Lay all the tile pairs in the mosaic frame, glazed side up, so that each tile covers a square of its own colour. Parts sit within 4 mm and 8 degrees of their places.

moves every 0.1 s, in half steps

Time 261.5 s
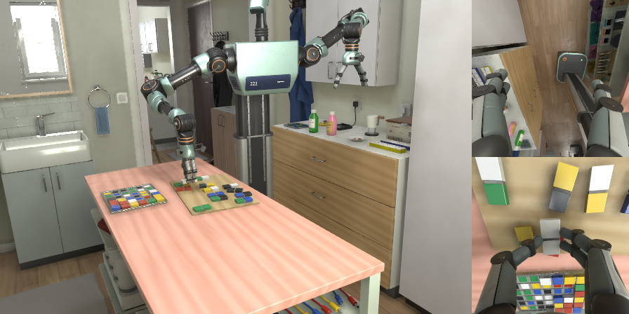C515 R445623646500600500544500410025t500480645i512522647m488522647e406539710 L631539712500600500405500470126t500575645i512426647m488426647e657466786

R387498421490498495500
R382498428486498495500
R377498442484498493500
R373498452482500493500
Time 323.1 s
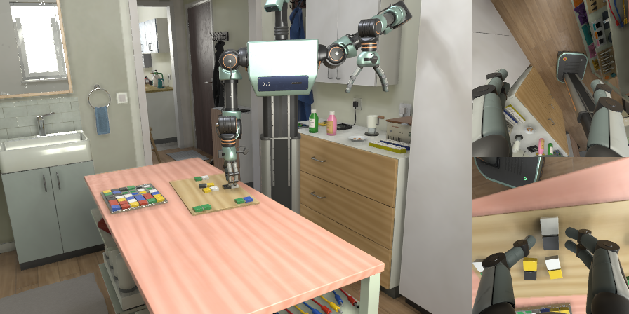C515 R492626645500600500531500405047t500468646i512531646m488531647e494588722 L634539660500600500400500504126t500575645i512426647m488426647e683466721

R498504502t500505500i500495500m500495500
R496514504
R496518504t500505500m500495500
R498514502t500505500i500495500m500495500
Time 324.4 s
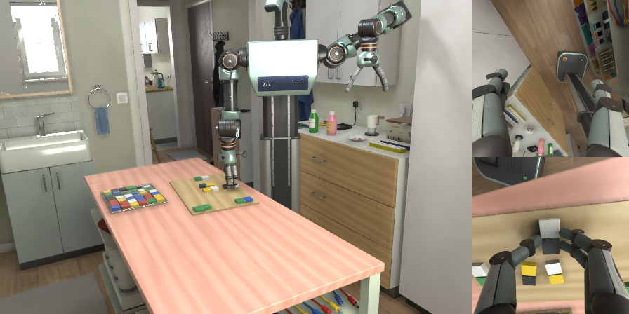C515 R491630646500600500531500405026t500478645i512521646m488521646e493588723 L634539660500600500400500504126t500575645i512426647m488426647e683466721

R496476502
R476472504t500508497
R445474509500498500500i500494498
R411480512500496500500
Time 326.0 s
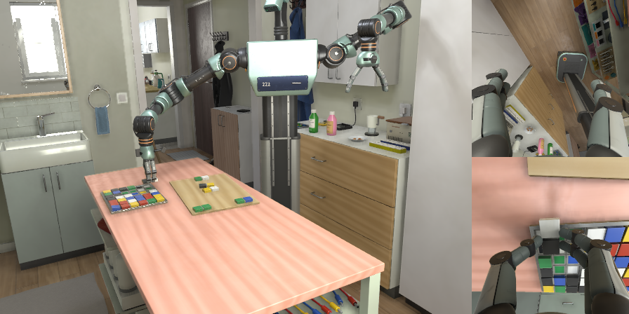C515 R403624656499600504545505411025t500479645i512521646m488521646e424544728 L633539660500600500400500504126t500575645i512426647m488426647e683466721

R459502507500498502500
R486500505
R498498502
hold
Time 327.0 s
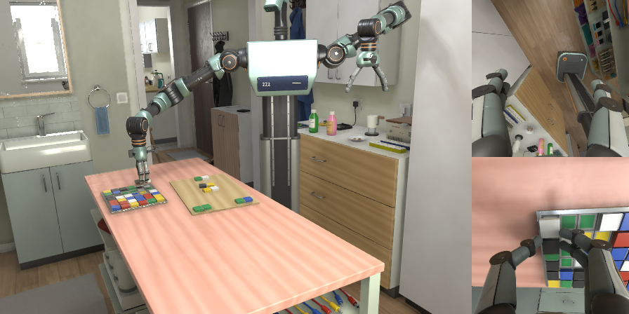C515 R397625657498600504546505411025t500479645i512521646m488521646e424544727 L633539660500600500400500504126t500575645i512426647m488426647e683466721

hold
R500508502
R500520502
R500522502
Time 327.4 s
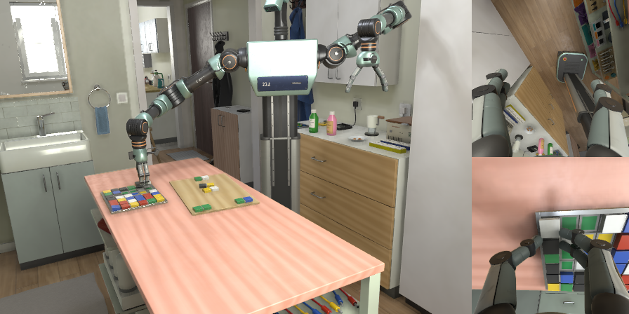C515 R397628657498600504546505411025t500479645i512521646m488521646e425546726 L633539660500600500400500504126t500575645i512426647m488426647e683466721

R500514502
R500506502
R502500502
R502498502500498500500
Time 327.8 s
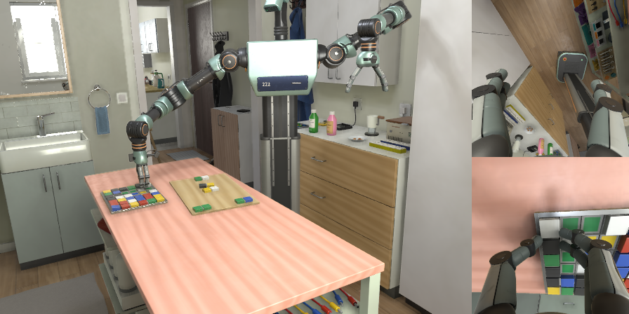C515 R397630657498600504546505411025t500479645i512521646m488521646e426548726 L633539660500600500400500504126t500575645i512426647m488426647e683466721

hold
hold
Rt500506498i500496499m500495498
R500500502t500502500i500499500m500498500
R502496502t500499500i500501500m500501500
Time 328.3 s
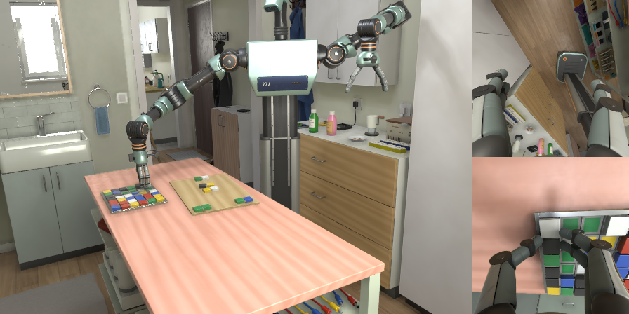C515 R397630657498600505547505412026t500478645i512521646m488521646e426549726 L633539660500600500400500504126t500575645i512426647m488426647e683466721

R502490502t500498500i500502500m500502500
R502480502t500497500i500503500m500504500
R508474503t500496500i500504500m500505500
R532472506500502500500t500492500i500507500m500508500
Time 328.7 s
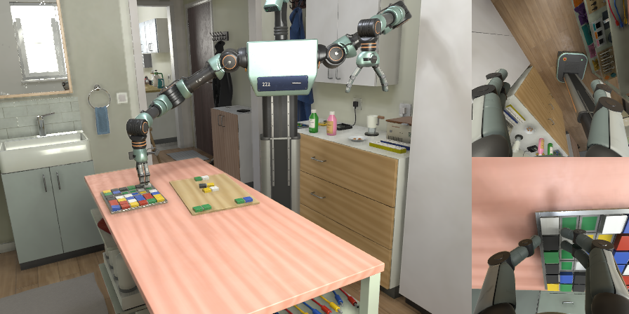C515 R397627657498600504546505412032t500475645i512524646m488525647e424546727 L633539660500600500400500504126t500575645i512426647m488426647e683466721

R563474512498504500500t500493500i500506500
R601480520496506500500i500505500
R630488528494508498500
R648496537494508496500t500499500
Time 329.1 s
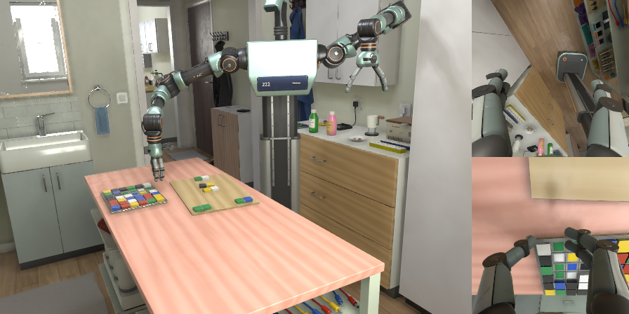C515 R416623660497600502543503410045t500469645i512530646m488531647e419532732 L633539660500600500400500504126t500575645i512426647m488426647e683466721

R650502544496508496500
R645506549498508496500
R637510553498508496500
R613510549498506498500
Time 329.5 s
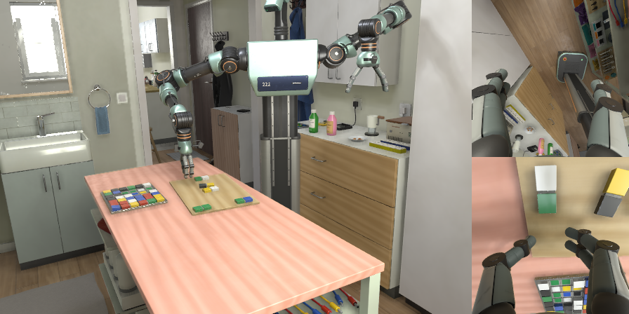C515 R447624670500600500538500407046t500468645i512531646m488531647e420533738 L634539660500600500400500504126t500575645i512426647m488426647e683465721

R586510541500504500500
R549506525500502500500
R521504509
R504502502
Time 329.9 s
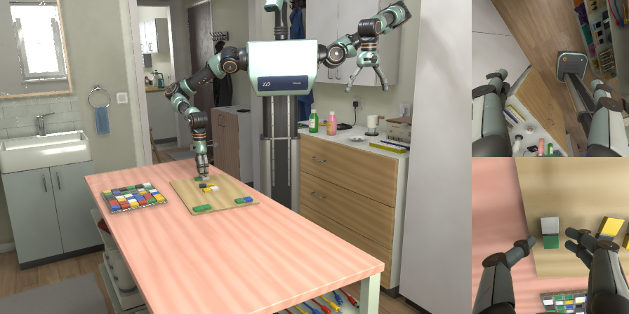C515 R459626676500600500536500407046t500468645i512531646m488531647e428547746 L634539661500600500400500504126t500575645i512426647m488426647e683465721

hold
hold
hold
hold
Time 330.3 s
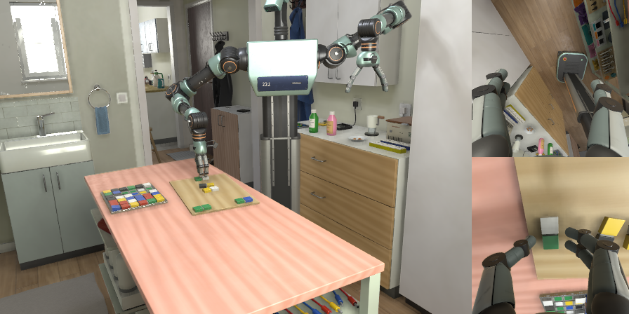C515 R459626676500600500536500407046t500468645i512531646m488531647e428547746 L634539660500600500400500504126t500575645i512426647m488426647e683465721

hold
R500510502500502500500t500505500i500496500m500495500
R500520502
R502520502t500505500i500495500m500495500
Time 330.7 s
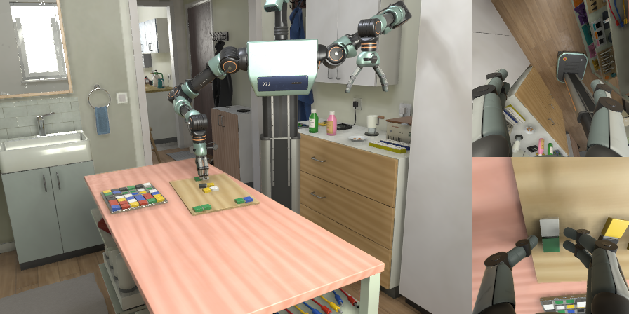C515 R459629676500600500535500406039t500472645i512528646m488527646e431550748 L634539660500600500400500504126t500575645i512426647m488426647e683466721

R500512502t500505500i500496500m500495500
R500506502t500505500i500496500m500495500
Rt500505500i500496500m500495500
Rt500505500i500496500m500495500
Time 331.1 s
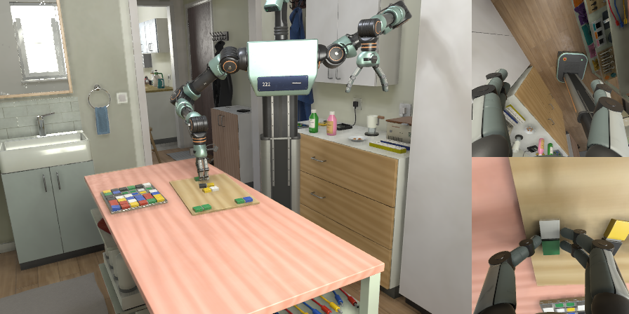C515 R459630676500600500535500406029t500477646i512523646m488522647e433553749 L634539660500600500400500504126t500575645i512426647m488426647e683465721

Rt500505500i500496500m500495500
Rt500499500i500496500m500501500
Rt500503499i500499500m500498499
R500494502t500506498i500497499m500495499
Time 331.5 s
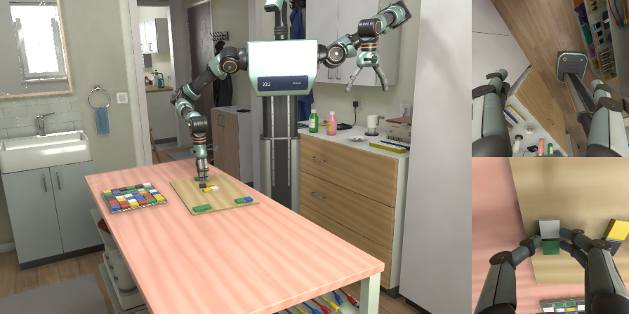C515 R459630676500600500535500406027t500478646i512522647m488522647e433553749 L634539660500600500400500504126t500575645i512426647m488426647e683465721

R500488502t500510497i500495499m500493498
R496478500500502500500t500510497i500494498m500493498
R488474495500506500500i500493498m500492498
R463474482500522500500
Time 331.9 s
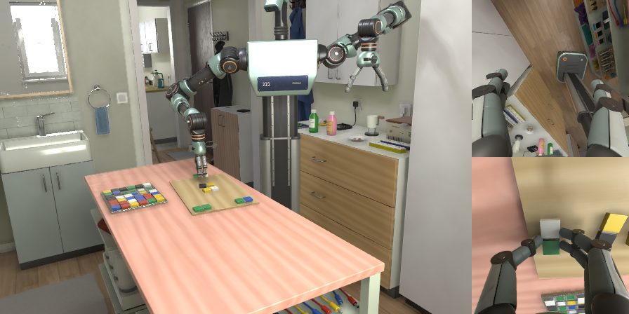C515 R457626675500600500532500405025t500479646i512522646m488521647e428547746 L634539660500600500400500504126t500575645i512426647m488426647e683465721

R432476466500538500500
R397482447500556500500
R378490434498568500500
R366494429498576502500
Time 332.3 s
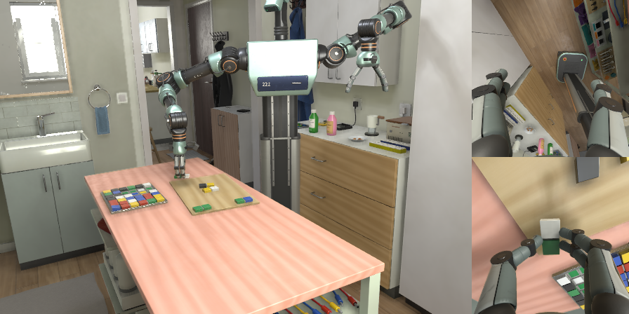C515 R435623663500600500490500401025t500479646i512522646m488521647e419533735 L634539660500600500400500504126t500575645i512426647m488426647e683466721

R366498431496576504500
R370500434491576509500
R370500436487576517500
R374502436483574519500
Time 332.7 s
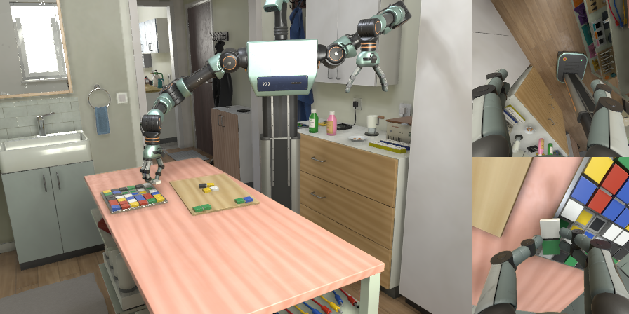C515 R407623649492600496440492421025t500479646i512521646m488521647e424545729 L633539660500600500400500504126t500575645i512426647m488426647e683466721

R374504434481572519500
R393504443483560513500
R417504457488548507500
R453502477494528506500
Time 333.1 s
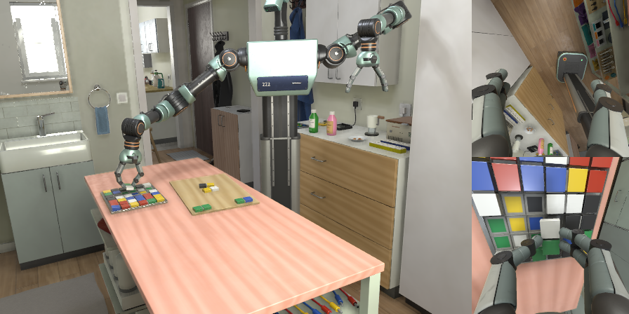C515 R386624637483598491414481453025t500479646i512521646m488521647e430553715 L633539660500600500400500504126t500575645i512426647m488426647e683466721

R484500493498510504500
R498500500
R502498502
hold
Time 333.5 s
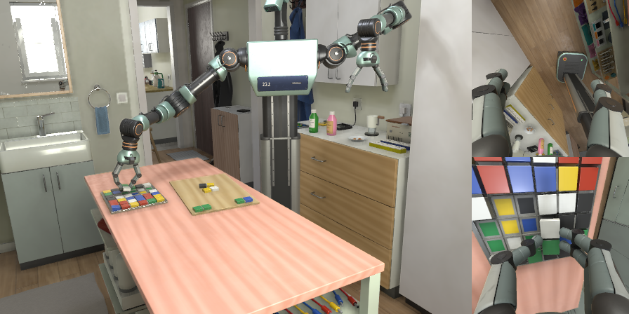C515 R385624637482598491414480454025t500479646i512521646m488521647e431554712 L633539660500600500400500504126t500575645i512426647m488426647e683466721

R502498502
R500500502
R500508502498502500500
R500518502
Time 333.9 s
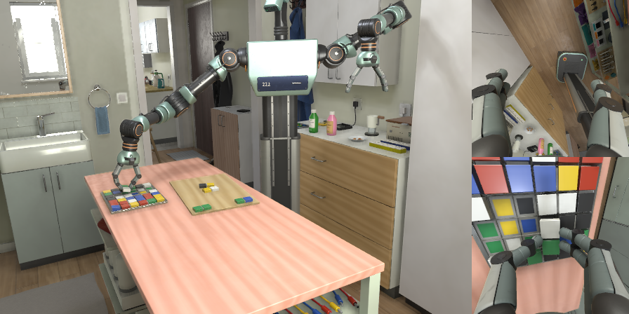C515 R385626637482598490413479455025t500479646i512521646m488521647e431554713 L633539660500600500400500504126t500575645i512426647m488426647e683466721

R502518502
R502512500
R500504502
hold
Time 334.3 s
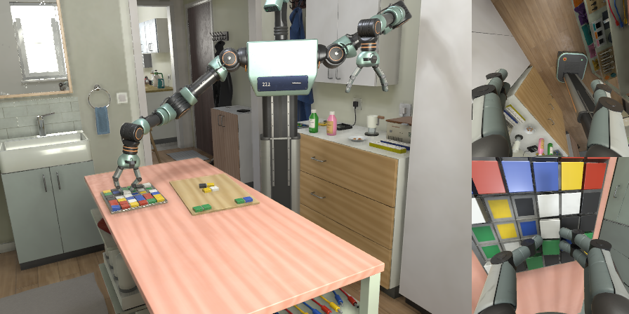C515 R385629637482598490413479455025t500479646i512521646m488521647e433556712 L633539660500600500400500504126t500575645i512426647m488426647e683466721

hold
R500500502t500507498i500495499m500494499
Rt500502499i500498499m500498499
R502496502t500499500i500501500m500501500
R502488502t500498500i500502500m500502500
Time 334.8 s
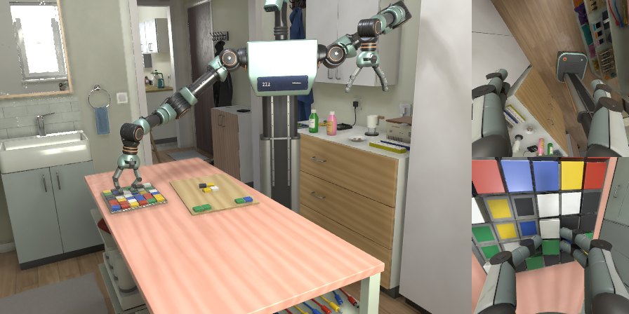C515 R385629637482598490413479455028t500478646i512522646m488522647e433556711 L633539660500600500400500504126t500575645i512426647m488426647e683466721

R502480502t500497500i500504500m500504500
R508474503502498500500t500496500i500505500m500505500
R528472508504488500500t500492500i500506500m500507500
R555474512506476500500
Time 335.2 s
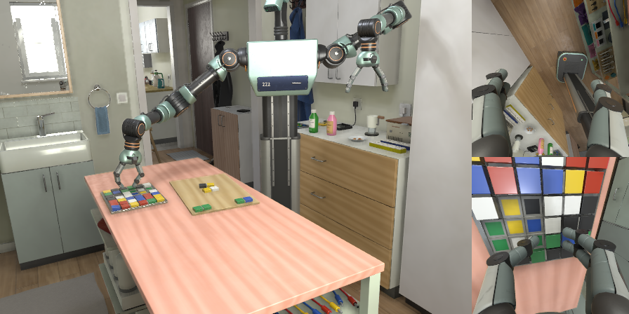C515 R389624637482598491416480450039t500472646i512528647m488528647e431554714 L633539660500600500400500504126t500575645i512426647m488426647e683466721

R587482518510462495500
R611488519513452489500
R621494522515448485500
R627496522515444483500
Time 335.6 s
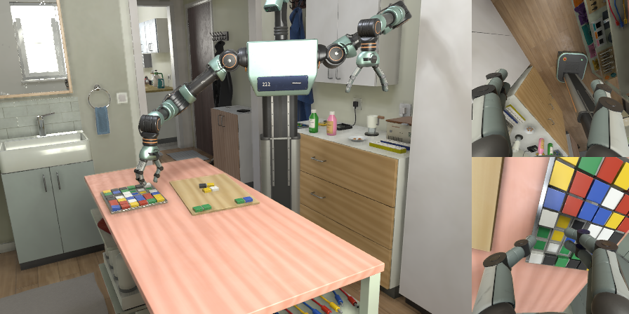C515 R411622642491600495437491423044t500469646i512529647m488530647e430554722 L634539660500600500400500504126t500575645i512426647m488426647e683466721

R627498522513444483500
R631500522511442487500
R631500522506442492500
R625502524502446496500
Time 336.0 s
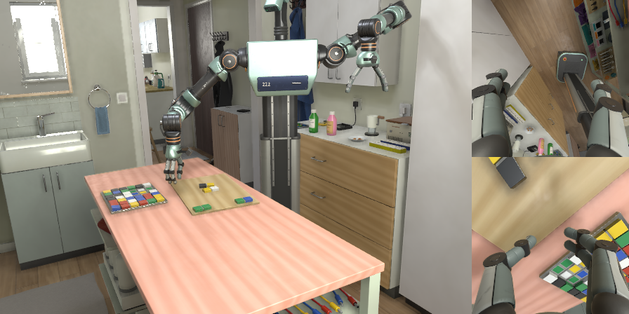C515 R439622646499600500474500404044t500469646i512529647m488530647e435561725 L634539660500600500400500504126t500575645i512426647m488426647e683466721

R629508524500444498500
R625512524500446498500
R605514519500454498500
R579514515502464500500
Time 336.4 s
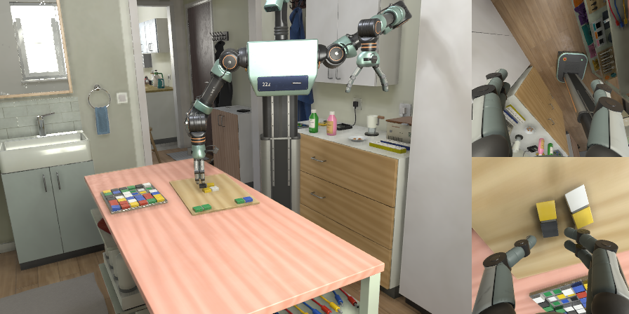C515 R462625650500600500509500400044t500469646i512529647m488530647e451575729 L634539660500600500400500504126t500575645i512426647m488426647e683465721

R546510509502480500500
R520506503500492498500
hold
hold
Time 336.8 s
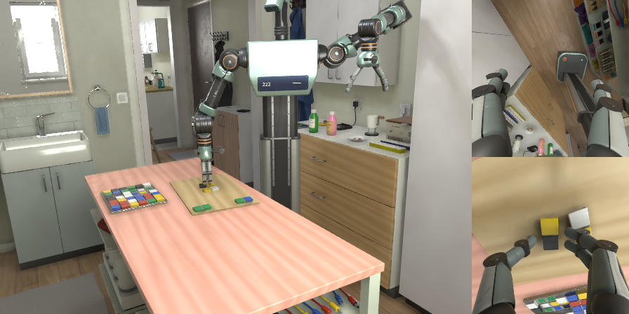C515 R467626651500600500516500401044t500469646i512529647m488530647e458579729 L634539660500600500400500504126t500575645i512426647m488426647e683466721

hold
hold
hold
hold
R498500502
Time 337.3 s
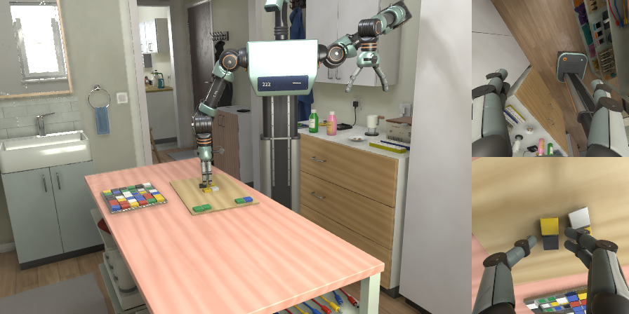C515 R467626651500600500516500401044t500469646i512529647m488530647e458579729 L634539660500600500400500504126t500575645i512426647m488426647e683466721

hold
hold
hold
R500508502t500506500i500495500m500494500
R498516502
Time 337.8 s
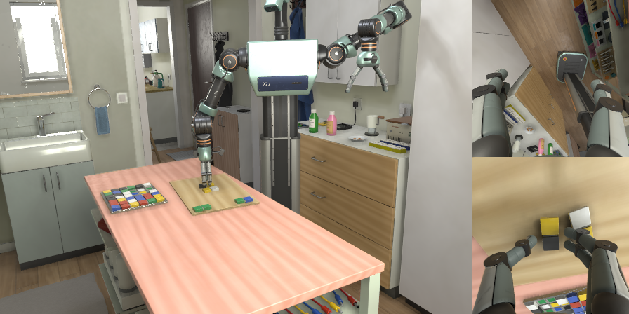C515 R466628651500600500516500401039t500471646i512528647m488528647e458579729 L634539660500600500400500504126t500575645i512426647m488426647e683466721

R498518504i500495500m500494500
R500514502t500506500i500495500m500494500
R500508502t500506500i500495500m500494500
Rt500506500i500495500m500494500
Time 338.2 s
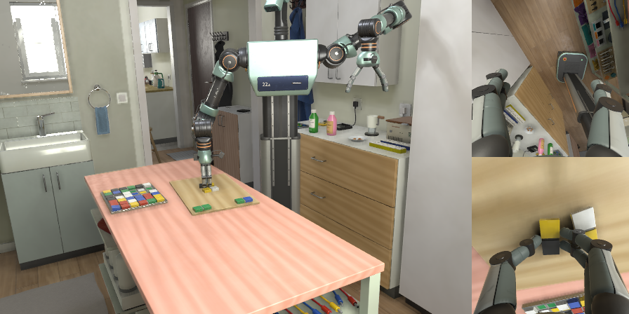C515 R466630651500600500516500401027t500478646i512522647m488522647e460579730 L634539660500600500400500504126t500575645i512426647m488426647e683466721

Rt500501500i500495500m500499500
R500498502t500504499i500498500m500497499
R500496502t500507498i500496499m500494498
R500494502t500511496i500494498m500492497
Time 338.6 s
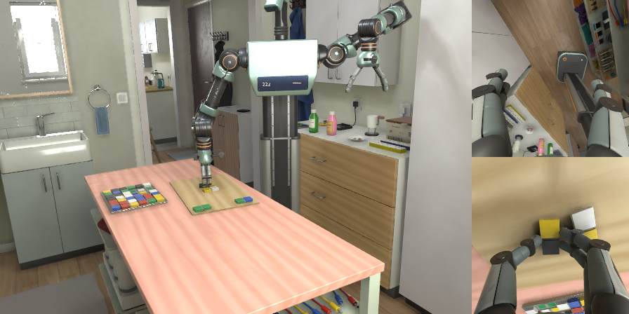C515 R466630651500600500516500401026t500478646i512521647m488521647e460579730 L634539660500600500400500504126t500575645i512426647m488426647e683466721

R500486502
R496478500500498502500t500511496i500493497m500491497
R480472495
R461472489500494500500t500510497
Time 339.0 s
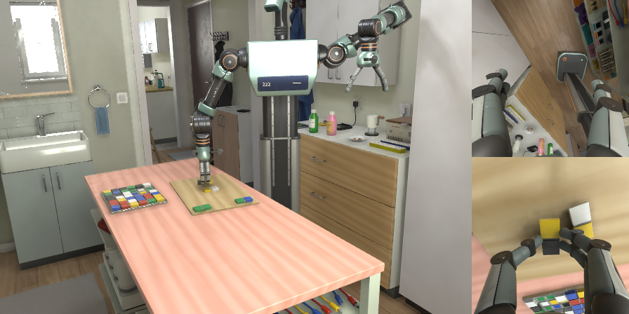C515 R464625650499600500517500401025t500479646i512521646m488521647e457578729 L634539660500600500400500504126t500575645i512426647m488426647e683466721

R425478481500490500500
R395486473500486498500
R378492466498484498500
R374496466496482498500
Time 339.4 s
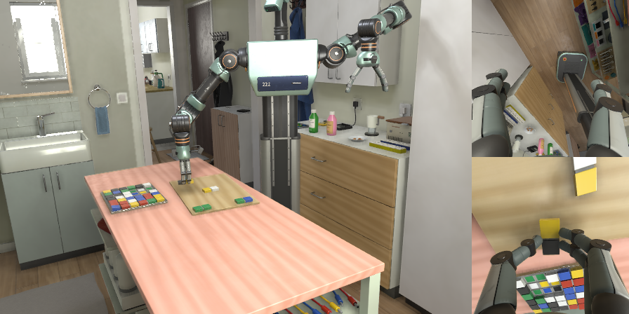C515 R442623644501600500527500404025t500479646i512521646m488521647e441567724 L633539660500600500400500504126t500575645i512426647m488426647e683466721

R374498466490482497500
R372498466482482493500
R370500468477482490500
R378502470476484492500
